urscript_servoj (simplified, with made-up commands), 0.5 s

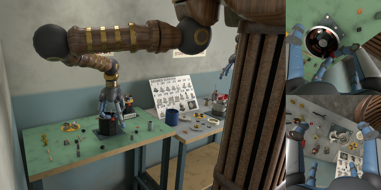R joints 107 67 -77 121 76 -112 -55, 389 -636 1060, 0 0 -100, 44 90 0, 195, tips 0 -110 179, 109 0 179, 0 109 179, -109 0 179. L joints 70 88 -113 126 74 -73 146, 507 335 916, 0 0 -100, -5 -100 0, 15, tips 0 17 164, 121 0 175, 0 -18 164, -131 0 170. Torso joints 384. Base. Camera -393 791 1373, 77 -56 -31, -58 -81 3
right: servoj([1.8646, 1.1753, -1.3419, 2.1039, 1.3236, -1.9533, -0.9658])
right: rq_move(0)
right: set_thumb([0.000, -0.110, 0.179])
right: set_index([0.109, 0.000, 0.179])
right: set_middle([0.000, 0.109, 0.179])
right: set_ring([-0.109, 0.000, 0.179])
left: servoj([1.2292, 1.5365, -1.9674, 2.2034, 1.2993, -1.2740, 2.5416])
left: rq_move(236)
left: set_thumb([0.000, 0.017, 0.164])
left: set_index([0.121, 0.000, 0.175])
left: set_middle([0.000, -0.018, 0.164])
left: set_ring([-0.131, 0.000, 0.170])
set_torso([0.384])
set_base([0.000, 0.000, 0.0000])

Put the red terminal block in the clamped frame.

left: servoj([1.2284, 1.5329, -1.9704, 2.2023, 1.2938, -1.2732, 2.5431])
left: rq_move(239)
left: set_thumb([0.000, 0.017, 0.163])
left: set_middle([0.000, -0.017, 0.163])
left: set_ring([-0.132, 0.000, 0.169])
set_base([0.000, 0.000, 0.0004])
